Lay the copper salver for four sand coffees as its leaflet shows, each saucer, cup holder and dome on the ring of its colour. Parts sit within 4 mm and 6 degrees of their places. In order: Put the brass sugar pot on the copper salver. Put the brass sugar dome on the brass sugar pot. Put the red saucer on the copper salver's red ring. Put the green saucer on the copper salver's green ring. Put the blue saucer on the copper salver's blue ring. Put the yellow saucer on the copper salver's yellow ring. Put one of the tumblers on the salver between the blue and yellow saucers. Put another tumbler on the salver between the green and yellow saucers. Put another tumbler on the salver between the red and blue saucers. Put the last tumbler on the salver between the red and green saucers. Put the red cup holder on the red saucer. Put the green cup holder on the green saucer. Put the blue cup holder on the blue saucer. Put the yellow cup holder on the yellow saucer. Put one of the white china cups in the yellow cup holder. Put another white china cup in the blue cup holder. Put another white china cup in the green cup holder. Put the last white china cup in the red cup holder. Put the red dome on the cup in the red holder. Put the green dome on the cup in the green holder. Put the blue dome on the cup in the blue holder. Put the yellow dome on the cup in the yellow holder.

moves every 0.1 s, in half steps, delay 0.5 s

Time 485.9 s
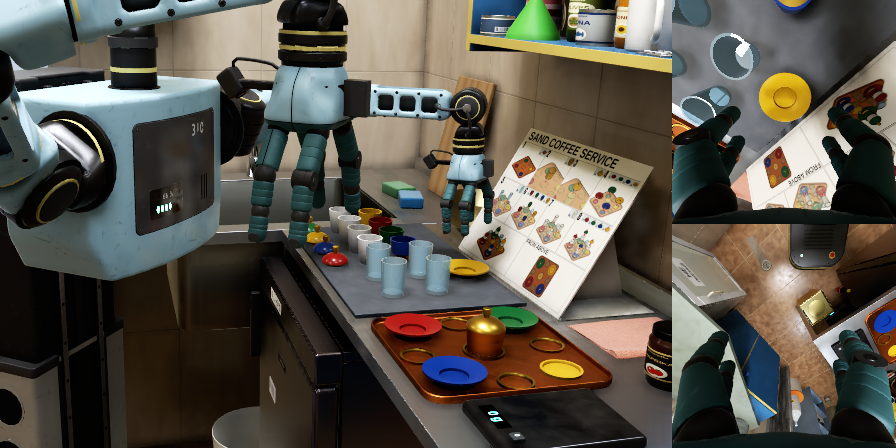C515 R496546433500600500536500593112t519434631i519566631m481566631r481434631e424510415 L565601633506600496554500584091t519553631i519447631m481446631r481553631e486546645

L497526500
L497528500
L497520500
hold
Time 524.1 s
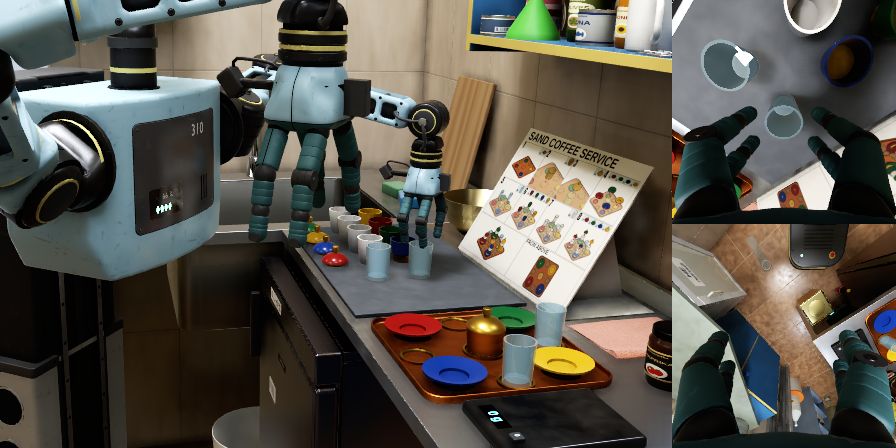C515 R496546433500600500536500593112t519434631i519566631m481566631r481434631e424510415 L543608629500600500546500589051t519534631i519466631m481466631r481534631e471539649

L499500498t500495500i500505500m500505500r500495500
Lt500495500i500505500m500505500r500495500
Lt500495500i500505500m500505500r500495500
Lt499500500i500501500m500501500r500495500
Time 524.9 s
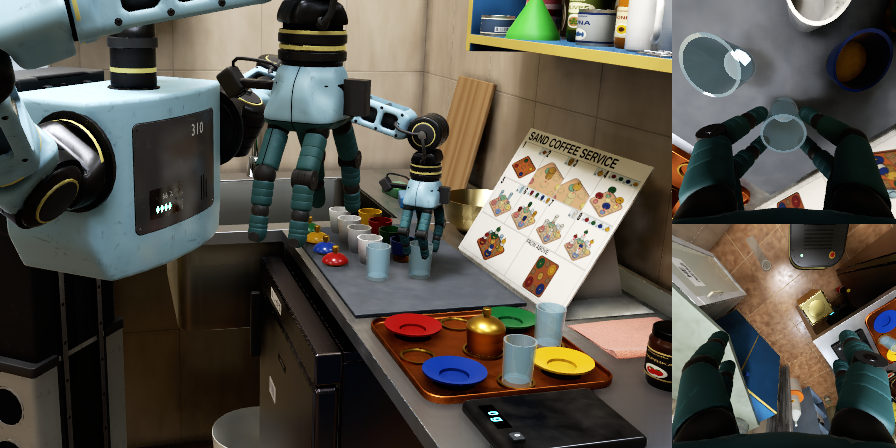C515 R496546433500600500536500593112t519434631i519566631m481566631r481434631e424510415 L544613629500600500546500589030t519522631i519476631m481476631r481523631e472539649

L496464493
L495438475500504500500
L493420454500506500500
L489418425500508500500t500493498i500511497m500511497r500490497
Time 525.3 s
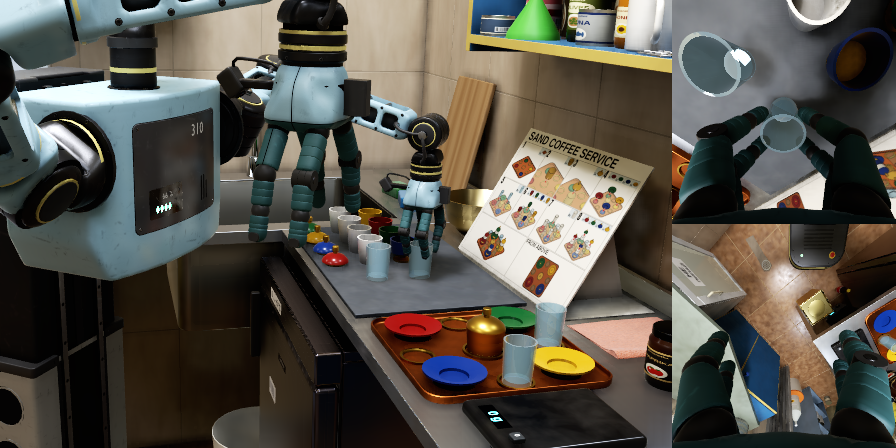C515 R496546433500600500536500593112t519434631i519566631m481566631r481434631e424510415 L544613629500600500546500589028t519521631i519477631m481477631r481521631e472539649

L487426401500510500500t500492498i500512497m500512497r500489497
L486442381500512500500t500491497i500514496m500514496r500488496
L483458371500514500500
L483472365498516501500m500513496
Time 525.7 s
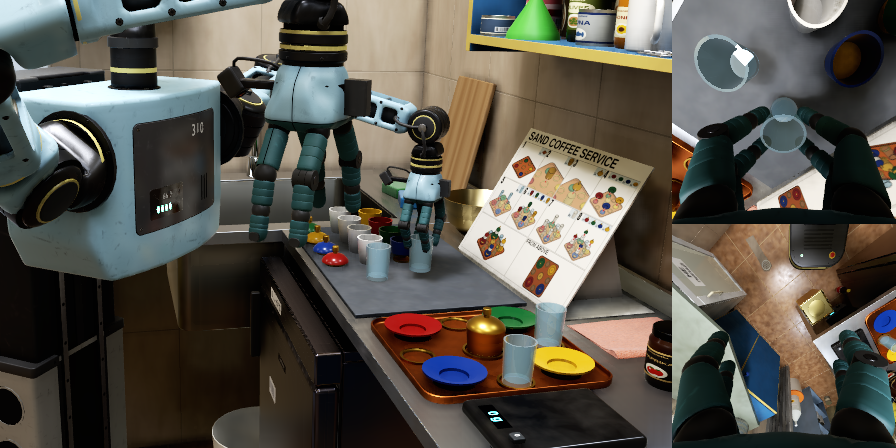C515 R496546433500600500536500593112t519434631i519566631m481566631r481434631e424510415 L543606627500600500547500588027t519521631i519478631m481478631r481521631e471538649

L483482362498516501500
L483490362498516501500
L483496362497514500500
L483500362497514500500e600544442
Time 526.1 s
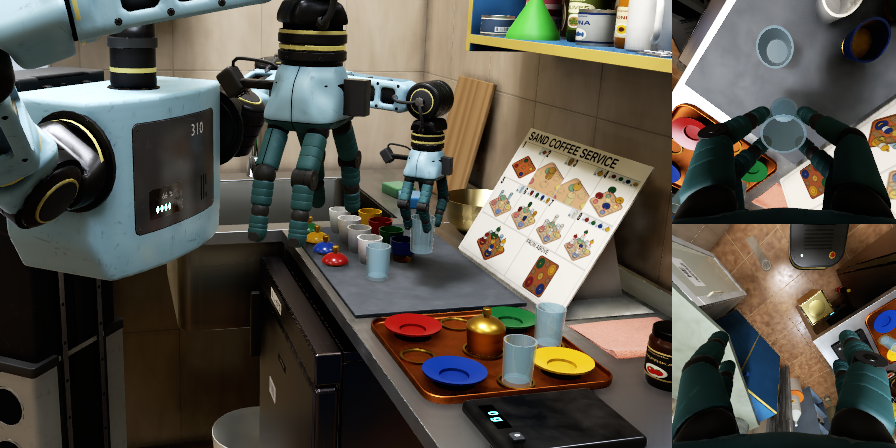C515 R496546433500600500536500593112t519434631i519566631m481566631r481434631e425510415 L542594610500600501552499585026t519521631i519478631m481478631r481521631e476540648

L483504362497514500500e598544430
L482510364499516498500e596538419
L482518366500516500500
L483530368500516500500
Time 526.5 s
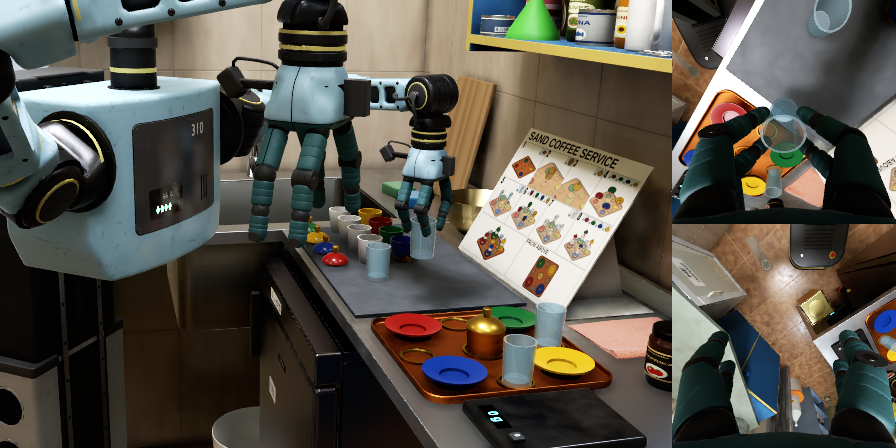C515 R496546433500600500536500593112t519434631i519566631m481566631r481434631e424510415 L540591587500600501560499580026t519520630i519478631m481478631r481521631e491547642

L484542375497514500500
L485562389497512500500
L486576412497510500500
L491574442
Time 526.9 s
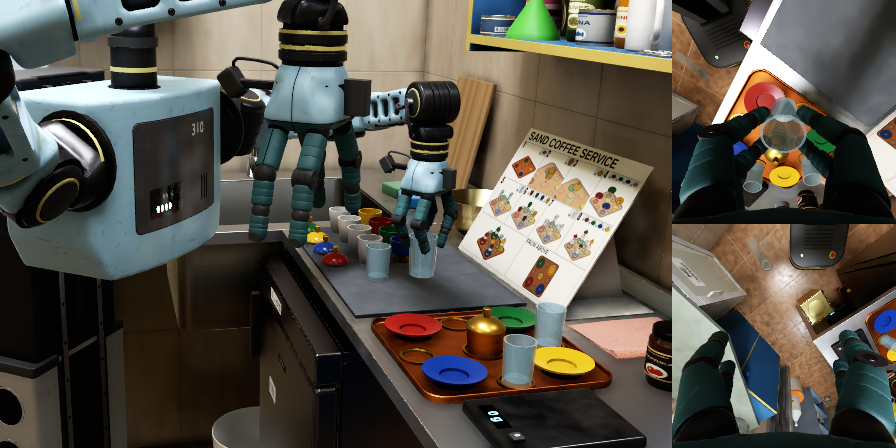C515 R496546433500600500536500593112t519434631i519566631m481566631r481434631e424510415 L537593564500600501566499575026t519520630i519478631m481478631r481521631e508554629

L494562471
L498538491
hold
hold
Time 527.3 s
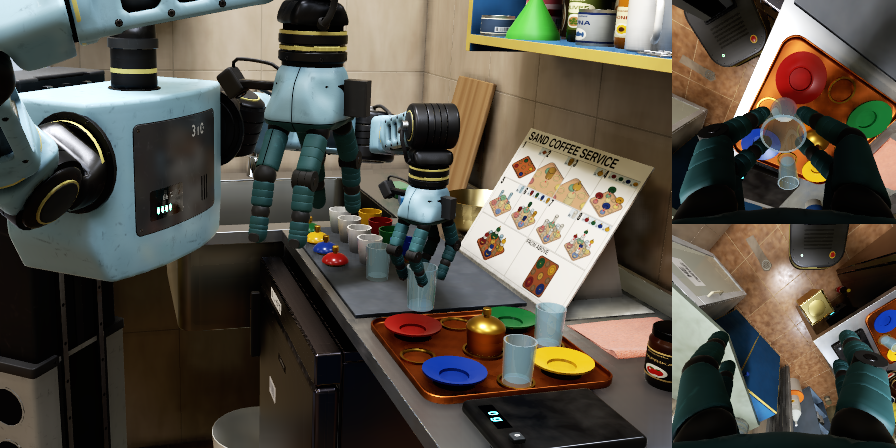C515 R496546433500600500536500593112t519434631i519566631m481566631r481434631e424510415 L535601543500600501572500569026t519520630i519478631m481478631r481521631e518562614

L498500501
hold
hold
L498508501
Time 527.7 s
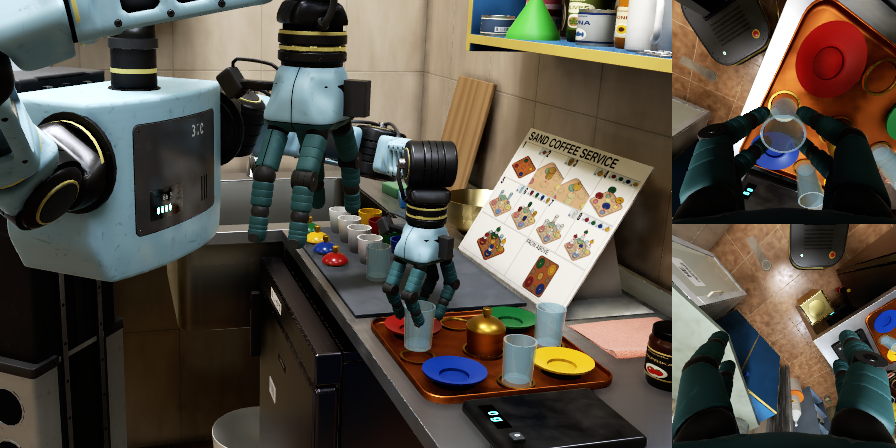C515 R496546433500600500536500593112t519434631i519566631m481566631r481434631e424510415 L535610537500600500574500568026t519520630i519478631m481478631r481521631e519565611

L500516503
L500518503
L498514501
L498508501
hold
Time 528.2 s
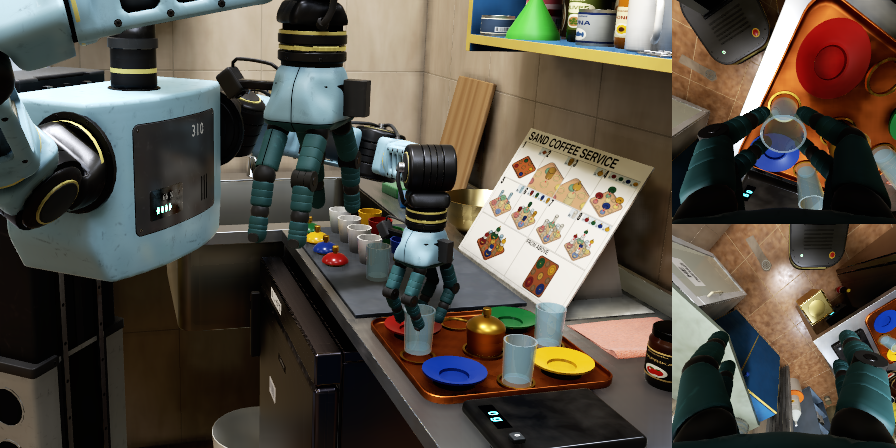C515 R496546433500600500536500593112t519434631i519566631m481566631r481434631e424510415 L535611537500600500574500568026t519520630i519478631m481478631r481521631e519565611

hold
L498500501500502500500t499494499i500510497m500510497r500491498
Lt500498499i500504499m500503499r500497499
Lt500501500i500499500m500499500r500501500
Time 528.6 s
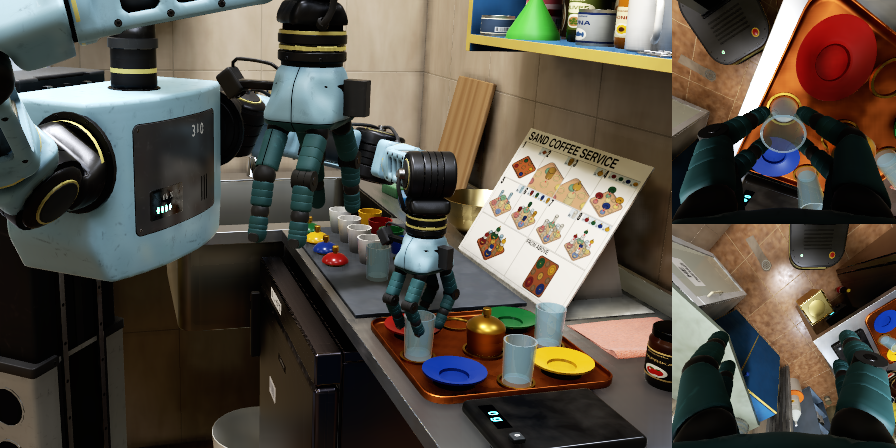C515 R496546433500600500536500593112t519434631i519566631m481566631r481434631e424510415 L535614537500600500574500568026t519520630i519478631m481478631r481521631e518566612

Lt500503500i500497500m500497500r500503500
Lt500505500i500495500m500495500r500505500
L498498501t500514500i500486500m500486500r500514500
L498484501i500488500m500488500
L498468504500498500500t499508500i500492500m500492500r500509500
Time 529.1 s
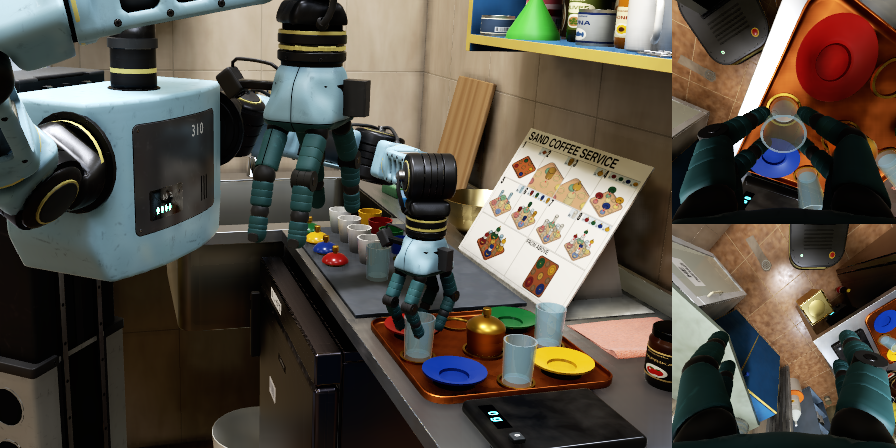C515 R496546433500600500536500593112t519434631i519566631m481566631r481434631e424510415 L535614537500600500574500567028t519522631i519477631m481477631r481522631e518566612

L501452526r500503500
L501444551
L503452587
L502468614
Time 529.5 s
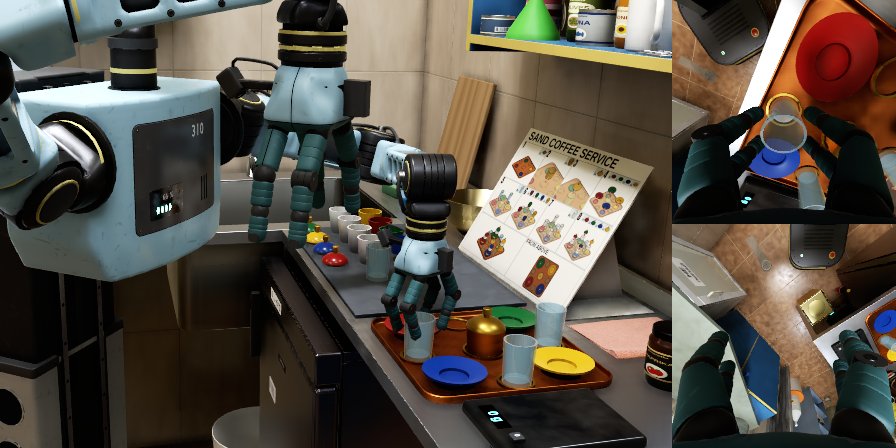C515 R496546433500600500536500593112t519434631i519566631m481566631r481434631e424510415 L535614537500600500574500567051t519534631i519467631m481467631r481532631e518566612

L499484629
L496494634
L493498634
L490498634
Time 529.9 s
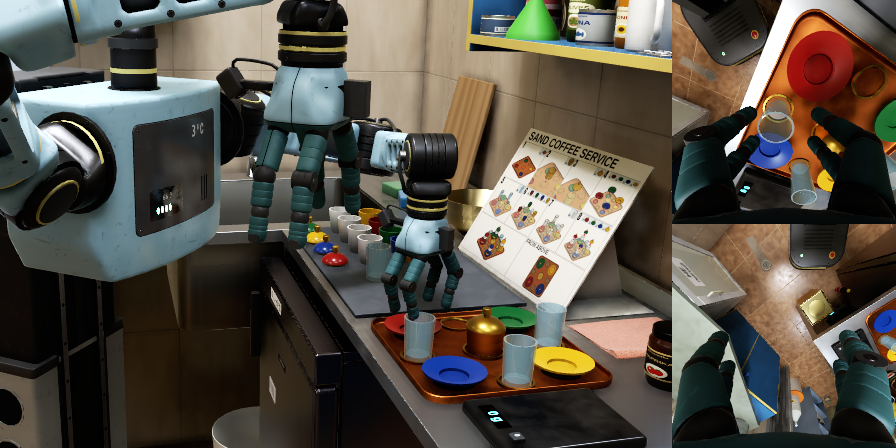C515 R496546432500600500536500593112t519434631i519566631m481566631r481434631e424510415 L535605544500600500574500568056t518536631i519464631m481464631r481535631e516562618

L486498632
L482498633
L477498631502500499500
L473498633e382436531
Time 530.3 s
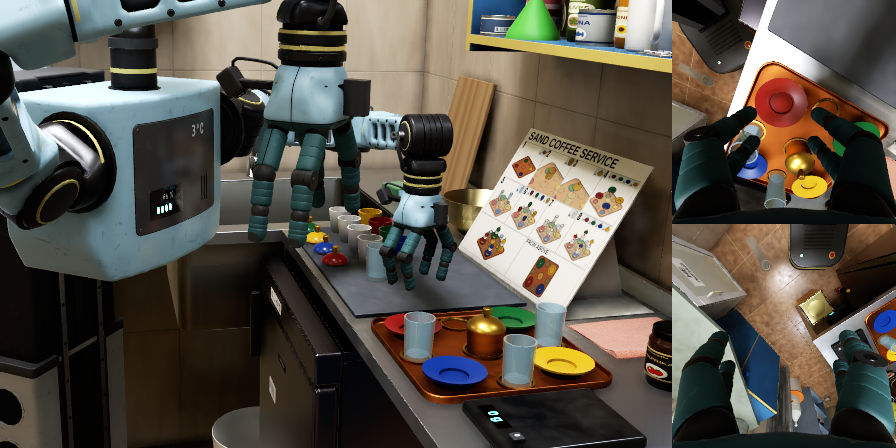C515 R496546433500600500536500593112t519434631i519566631m481566631r481434631e424510415 L535603566500600499574500568056t518536631i519464631m481464631r481535631e501554635

L469498631e382446521
L466498628e391456511
L464502622
L463506612
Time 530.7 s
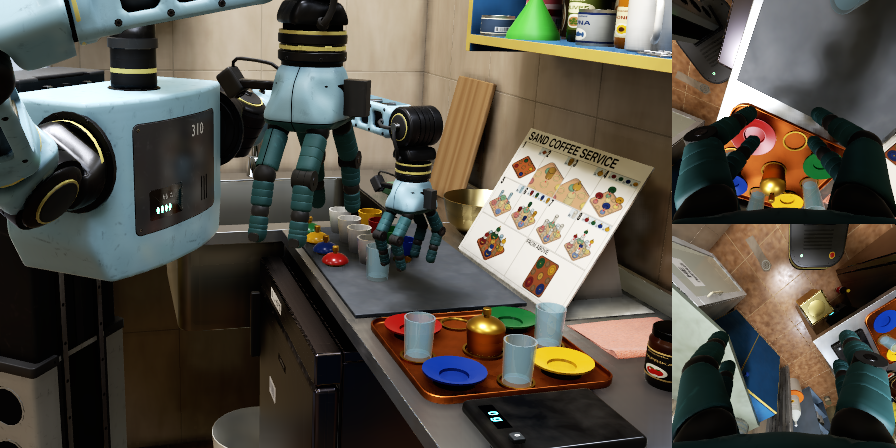C515 R496546433500600500536500593112t519434631i519566631m481566631r481434631e424510415 L532603589500600499574501567056t518536631i519464631m481464631r481535631e481543646

L468514587
L477520559
L486516530
L495508512
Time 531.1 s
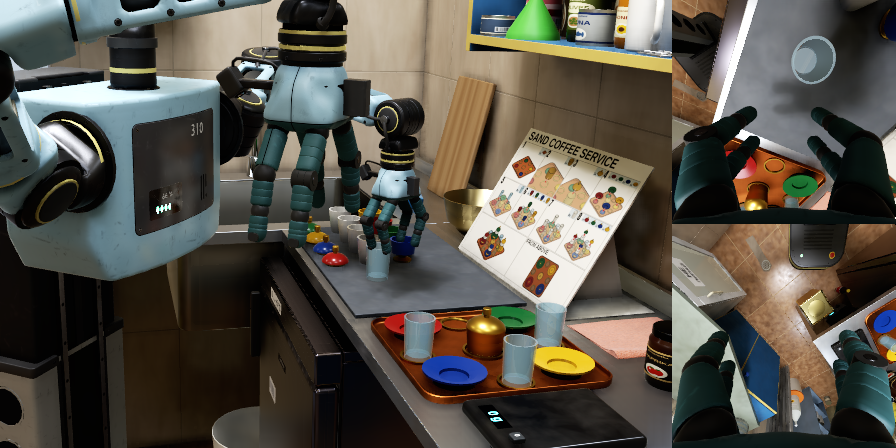C515 R496546433500600500536500593112t519434631i519566631m481566631r481434631e424510415 L527603611500600499574500567056t518536631i519464631m481464631r481535631e462534649

hold
hold
hold
L499514498t500495500i500505500m500505500r500495500
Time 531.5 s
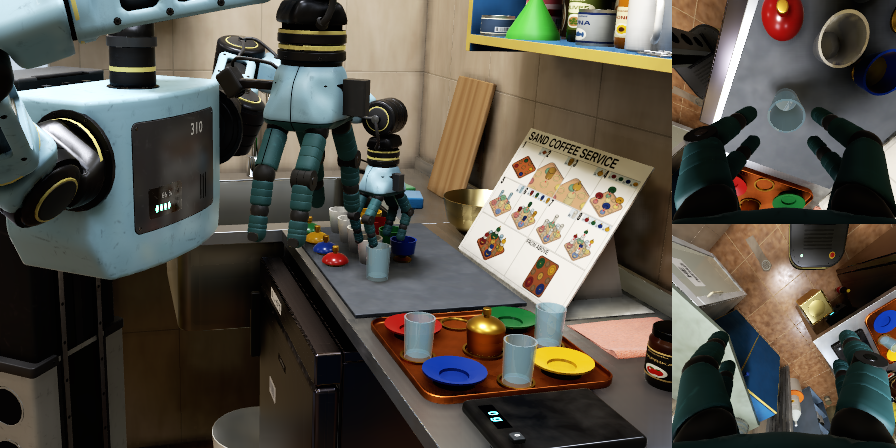C515 R496546433500600500536500593112t519434631i519566631m481566631r481434631e425510415 L523606623500600499574500568056t518536631i519464631m481464631r481535631e453531648

L499528498
L499532498t500495500i500505500m500505500r500495500
L499528498t500495500i500505500m500505500r500495500
L499518498t500495500i500505500m500505500r500495500
L497510500t500495500i500505500m500505500r500495500
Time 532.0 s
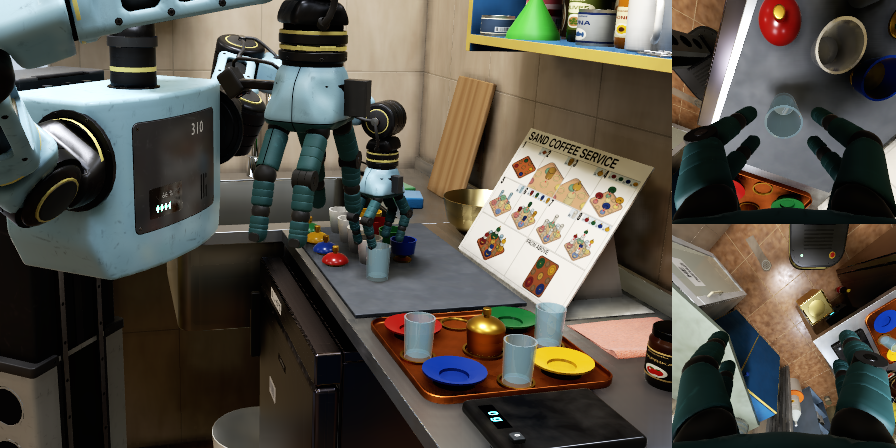C515 R496546433500600500536500593112t519434631i519566631m481566631r481434631e425510415 L523607624500600500574500568055t518536631i519464631m481464631r481535631e453531648

Lt500495500i500505500m500505500r500495500
Lt500495500i500505500m500505500r500495500
Lt500496500i500505500m500505500r500495500
Lt500498500i500505500m500505500r500495500
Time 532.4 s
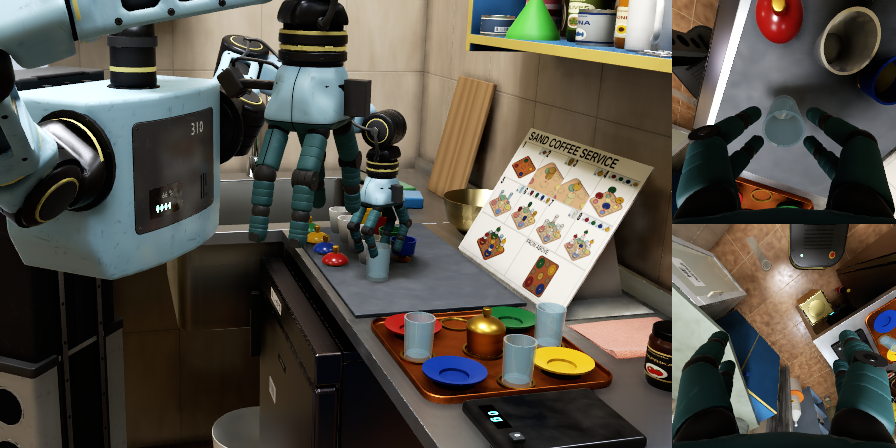C515 R496546433500600500536500593112t519434631i519566631m481566631r481434631e425510415 L523612624500600500574500567043t518529631i519470631m481470631r481529631e455531648

Lt500501500i500501500m500501500r500495500
Lt500498499i500503499m500503499r500498499
Lt500495499i500508498m500508498r500493498
L499496498t500493498i500511497m500511497r500491497
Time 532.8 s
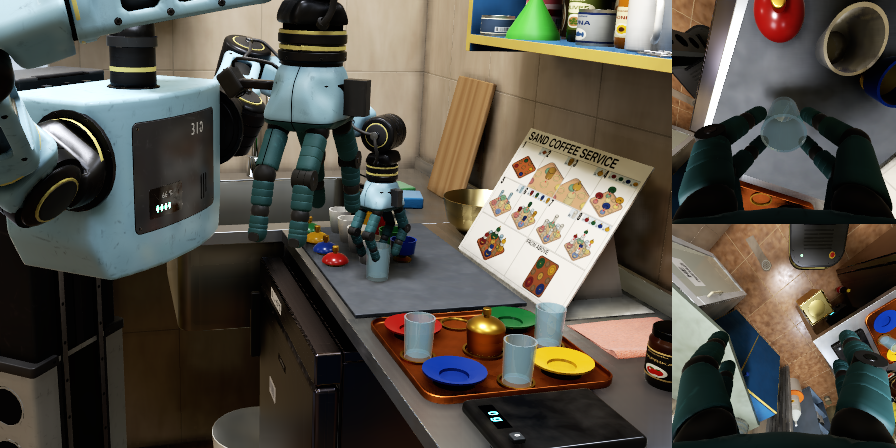C515 R496546433500600500536500593112t519434631i519566631m481566631r481434631e424510415 L523613624500600500574500568032t518523631i519475631m481476631r481524631e455531648

L497484497
L501466492
L511442475e504508502
L522426455
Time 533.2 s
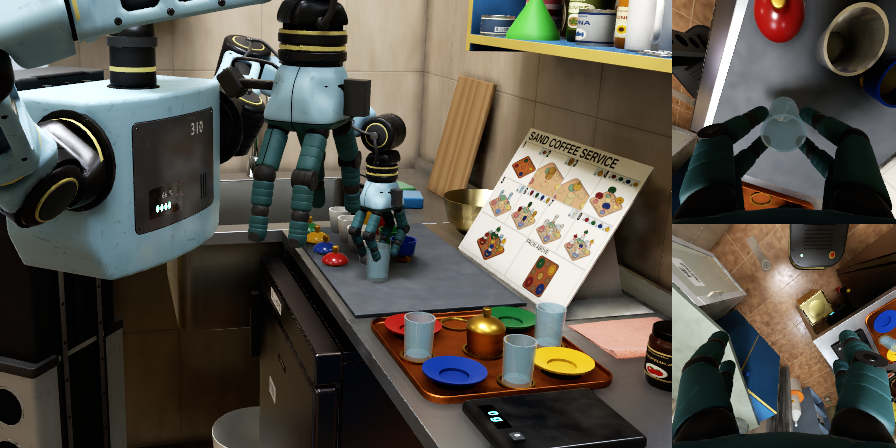C515 R496546433500600500536500593112t519434631i519566631m481566631r481434631e425510415 L523613624500600500574500568030t518523631i519476631m481477631r481522631e455531648

L539430428t500493499i500511497m500510497r500490497
L552442407t500492498i500512496m500512496r500489496
L561462389i500514496m500513496r500487496
L564476381
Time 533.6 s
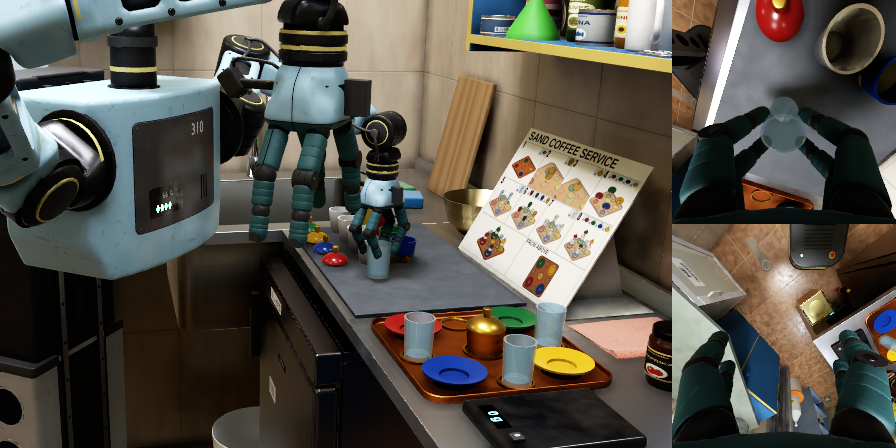C515 R496546433500600500536500593112t519434631i519566631m481566631r481434631e425510415 L523610623500600500574500568028t519522631i519478631m481478631r481521631e455531648

L566490379r500488496
L563500379i500513496
L563512379
L561524383
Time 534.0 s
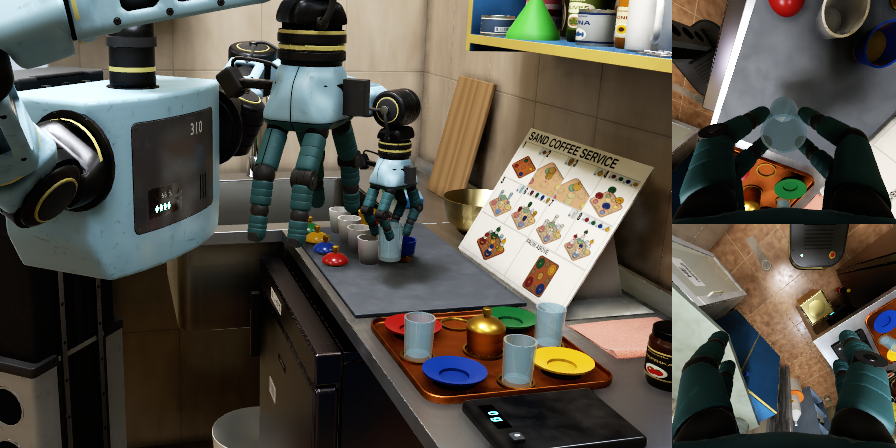C515 R496546433500600500536500593112t519434631i519566631m481566631r481434631e425510415 L531598611500600500574500568028t519522631i519478631m481478631r481521631e468536649

L554544394
L546560412
L531564440
L515556469
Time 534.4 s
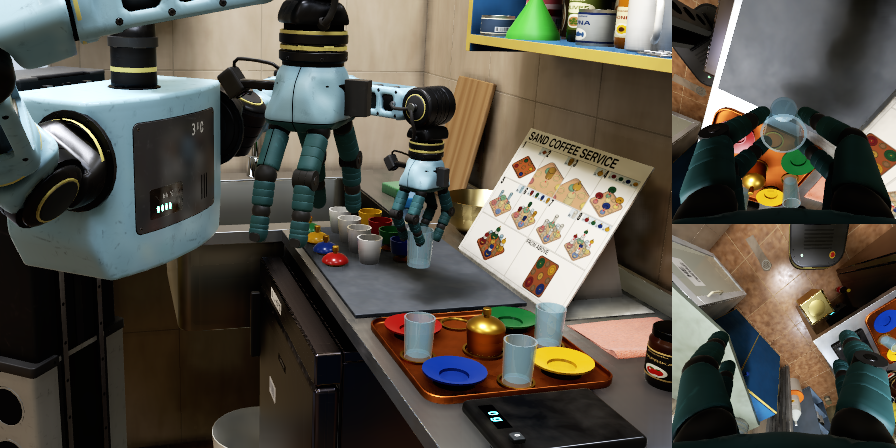C515 R496546433500600500536500593112t519434631i519566631m481566631r481434631e424510415 L542597591499600500574500568028t519522631i519478631m481479631r481520631e491547643

L504536489
L499518498
hold
hold
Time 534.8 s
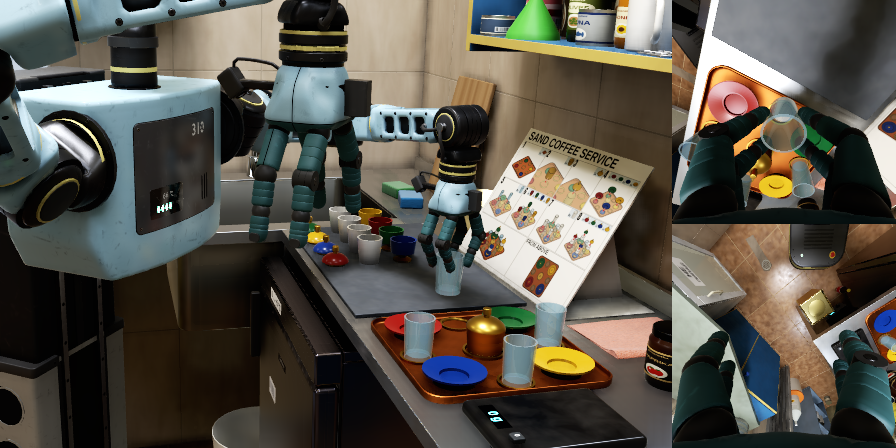C515 R496546433500600500536500593112t519434631i519566631m481566631r481434631e424510414 L552605573499600500574500568028t519522631i519478631m481479631r481520631e505558631

hold
L500508500e505496496
L500516500
L500518500
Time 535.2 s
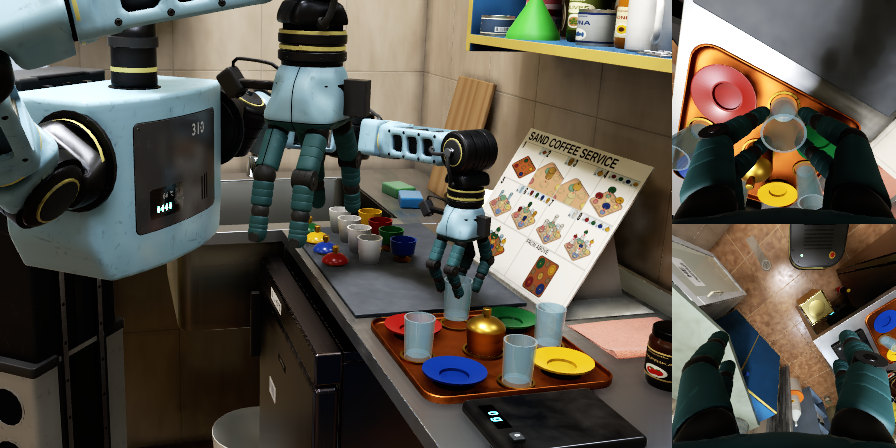C515 R496546433500600500536500593112t519434631i519566631m481566631r481434631e424510414 L554611570500600500574500568028t519522631i519478631m481479631r481520631e506560630

L497514500
hold
L497502500
hold
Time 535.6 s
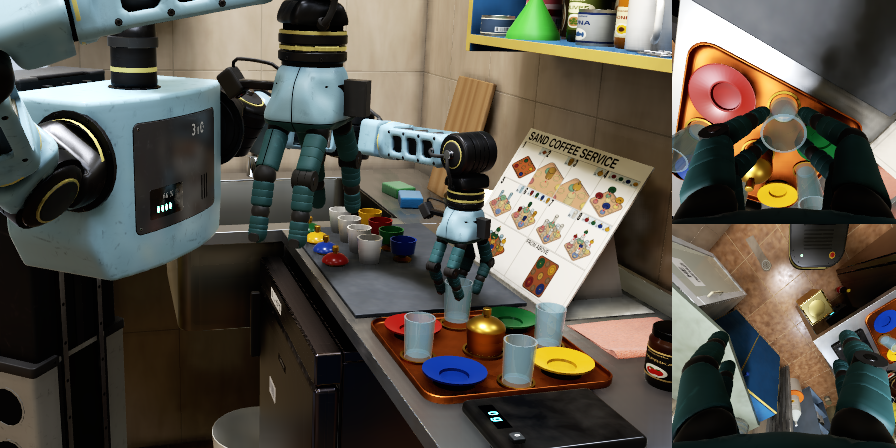C515 R496546433500600500536500593112t519434631i519566631m481566631r481434631e424510414 L554612570500600500574500568028t519522631i519478631m481479631r481520631e506559630

hold
L498500501500498500500t500496499i500507498m500506498r500494498
Lt500501500i500500501m500499500r500501500
Lt500502500i500498500m500498500r500502500
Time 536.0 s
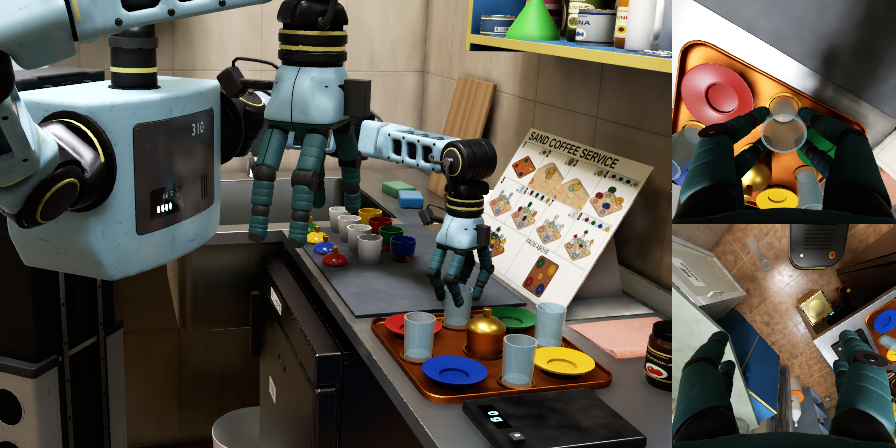C515 R496546433500600500536500593112t519434631i519566631m481566631r481434631e424510415 L554614570500600500574500568027t519522631i519478631m481479631r481520631e506559630

Lt500504500i500496500m500496500r500504500
Lt500510500i500490499m500490500r500511500
L497496500t500517500i500482499m500482500r500519500
L497482500t500513500i500486500m500486500r500515500
L497466503i500492500m500492500r500509500
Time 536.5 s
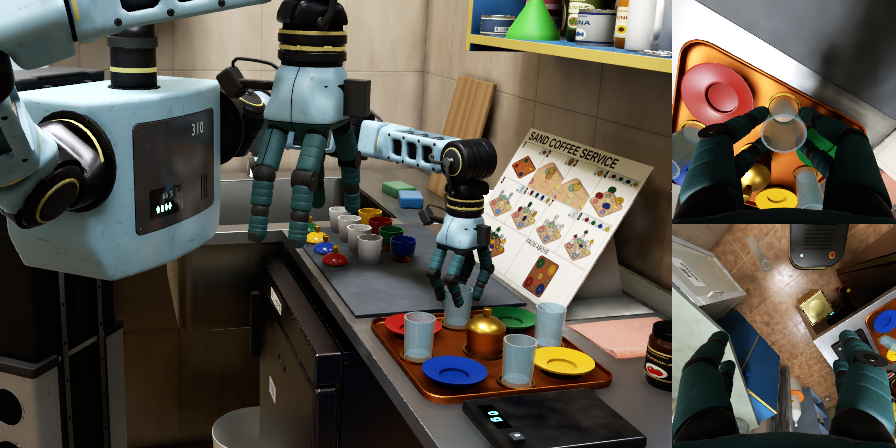C515 R496546433500600500536500593112t519434631i519566631m481566631r481434631e424510414 L554614570500600500573500568031t519523631i519476632m481477631r481522631e506560630

L494452518500498500500i500498500r500503500
L489448540500492500500
L481460576500482500500
L474474606500474500500
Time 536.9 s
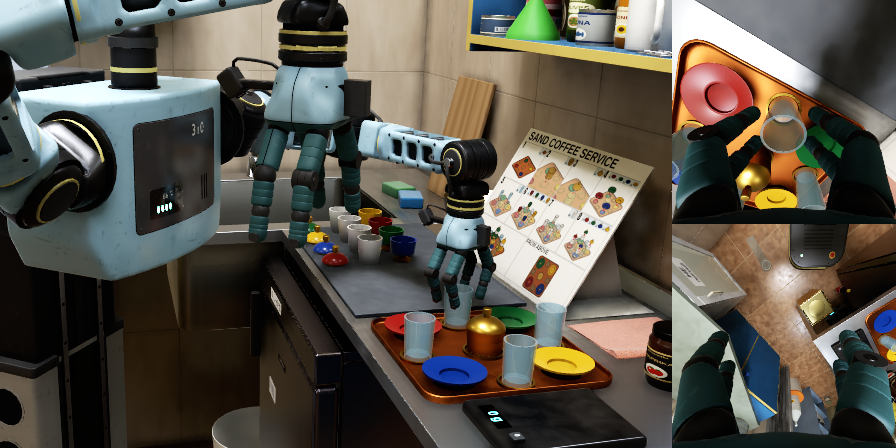C515 R496546433500600500536500593112t519434631i519566631m481566631r481434631e424510415 L554613570500600500573500568060t519538631i519462631m481463631r481537631e506559630

L469490625500468500500
L470494632501466502500
L470498632501466502500
L470498632501468502500
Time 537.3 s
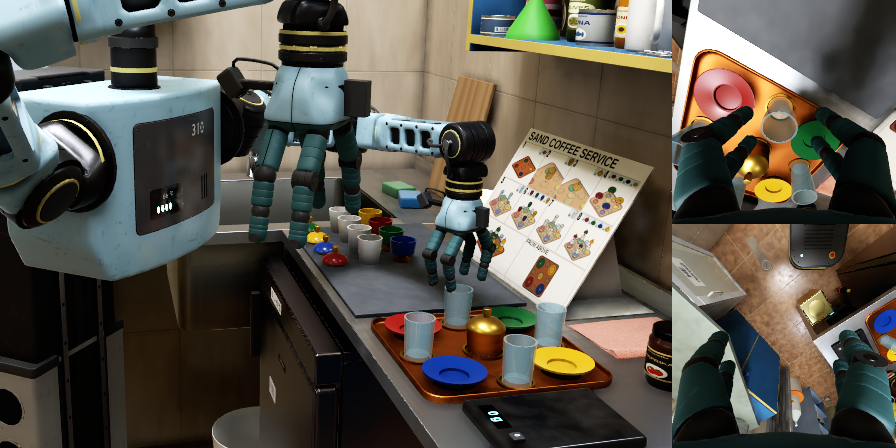C515 R496546433500600500536500593112t519434631i519566631m481566631r481434631e424510415 L553606576501600500570500571063t519540631i519460631m481461631r481540631e502555634

L469498631500468500500
L467498632500466500500e420454517
L467498632500466500500e428462511
L469498634501466502500e436470507
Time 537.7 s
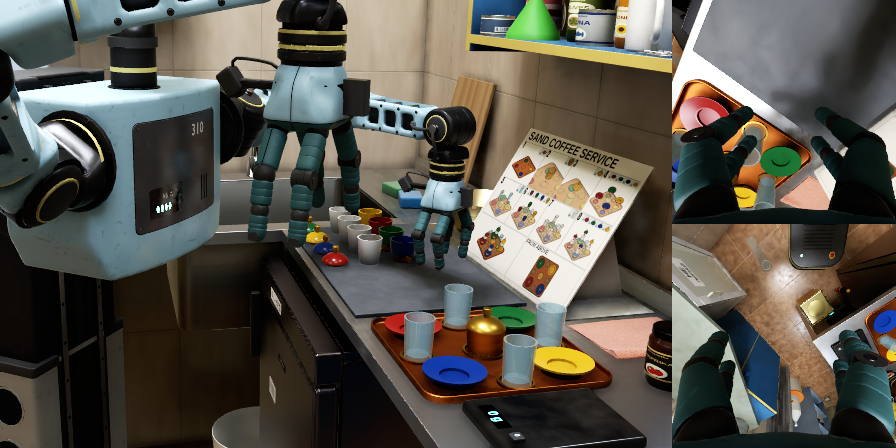C515 R496546433500600500536500593112t519434631i519566631m481566631r481434631e424510414 L548604598500600500555500583063t519540631i519460631m481461631r481540631e487545645

L469498634501466502500e443474504
L469498634503466500500e452480502
L467498632503468500500
L467498632503468500500
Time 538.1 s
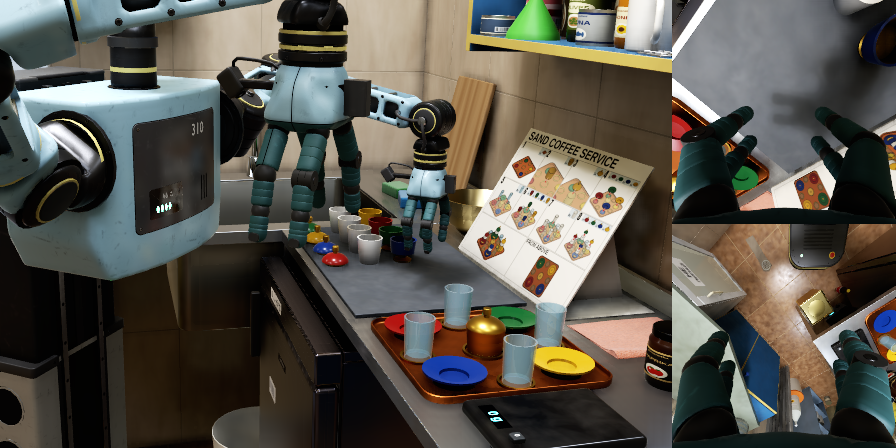C515 R496546433500600500536500593112t519434631i519566631m481566631r481434631e424510414 L543604621500600499538500593063t519540631i519460631m481461631r481540631e472536648

L469498631502468499500
L469498631502466499500
L469498631502466499500
L468500629503466500500e504510502
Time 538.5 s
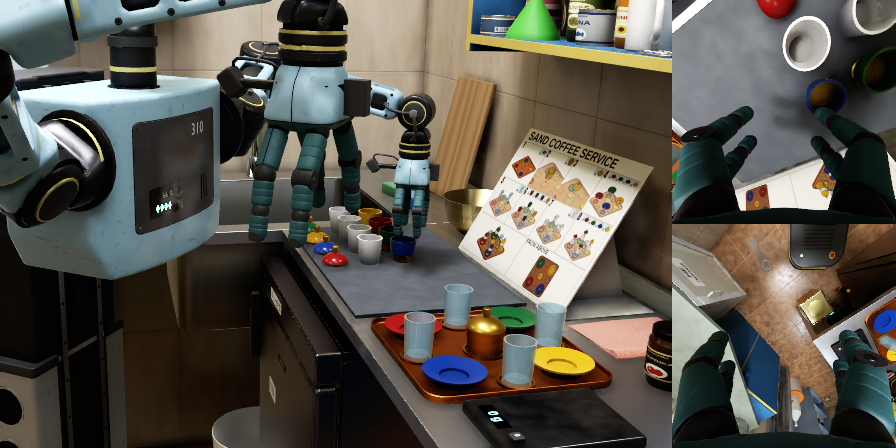C515 R496546433500600500536500593112t519434631i519566631m481566631r481434631e424510414 L537604644500600500518500598063t519540631i519460631m481461631r481540631e463532649

L469506625503468500500e514520504
L472514615503472500500
L478524586503478500500
L487530556503486500500
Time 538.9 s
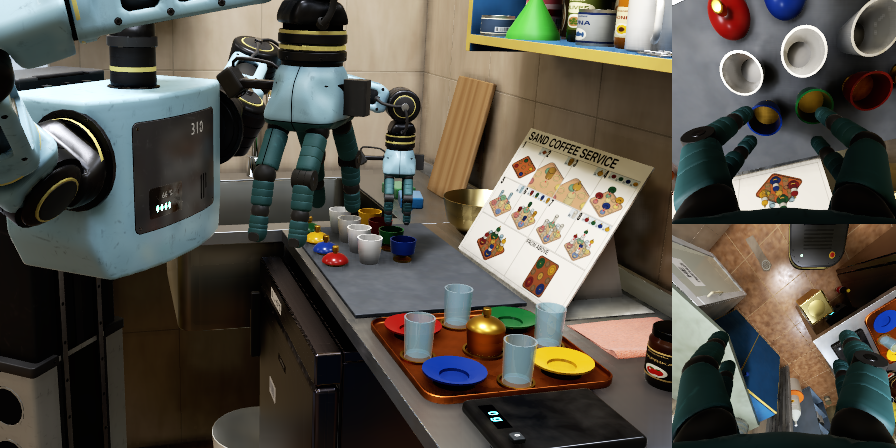C515 R496546433500600500536500593112t519434631i519566631m481566631r481434631e424510414 L532604666500600499499501600063t519540631i519460631m481461631r481540631e460531648

L492524525
hold
L497502500
hold
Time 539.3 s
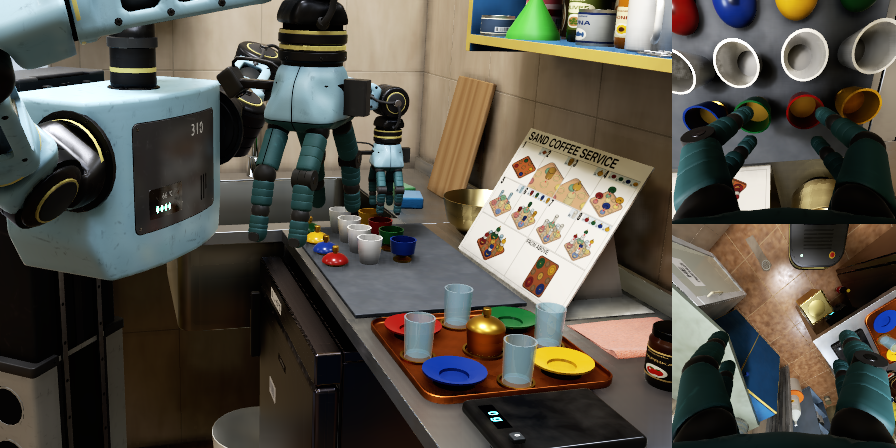C515 R496546433500600500536500593112t519434631i519566631m481566631r481434631e425510415 L527607686500600499482501598063t519540631i519460631m481461631r481540631e463535649

L499498498500500500500
hold
hold
L497516500t500495500i500505500m500505500r500495500
